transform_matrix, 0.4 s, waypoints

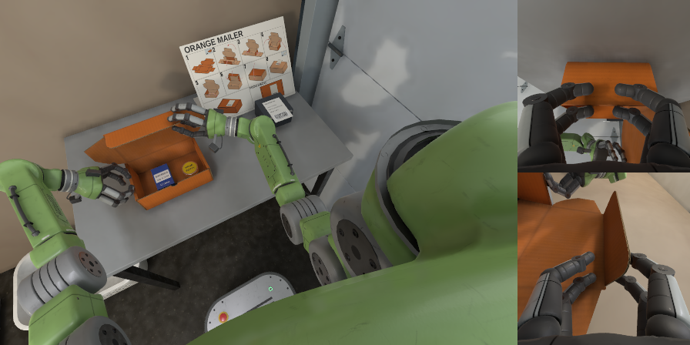R 637 -46 1021, 52 85 13, -23 0 97, 35, tips 19 -20 146, 18 30 146, -18 22 146, -18 -20 146. L 590 169 871, 1 -64 -77, 100 0 1, 26, tips 18 21 131, 18 -21 130, -18 -21 131, -18 21 131. Base. Camera 90 -32 1543, 45 -24 -86, -47 -88 0
right matrix: -0.824 -0.230 0.517 0.637 0.532 -0.004 0.846 -0.046 -0.193 0.973 0.126 1.021; gripper: 0.035; thumb: 0.019 -0.020 0.146; index: 0.018 0.030 0.146; middle: -0.018 0.022 0.146; ring: -0.018 -0.020 0.146
left matrix: 0.005 1.000 0.007 0.590 0.766 0.001 -0.643 0.169 -0.643 0.008 -0.766 0.871; gripper: 0.026; thumb: 0.018 0.021 0.131; index: 0.018 -0.021 0.130; middle: -0.018 -0.021 0.131; ring: -0.018 0.021 0.131
base: 0.000 0.000 0.000

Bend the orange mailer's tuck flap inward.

right matrix: -0.842 0.111 0.528 0.637 0.531 -0.003 0.847 -0.049 0.096 0.994 -0.056 1.033; gripper: 0.029; index: 0.018 0.023 0.146; middle: -0.018 0.021 0.147; ring: -0.018 -0.021 0.146
left matrix: 0.000 1.000 0.000 0.588 0.770 0.000 -0.639 0.169 -0.639 0.000 -0.770 0.863; gripper: 0.027; thumb: 0.019 0.021 0.130; index: 0.018 -0.022 0.130; middle: -0.018 -0.026 0.135; ring: -0.018 0.024 0.132
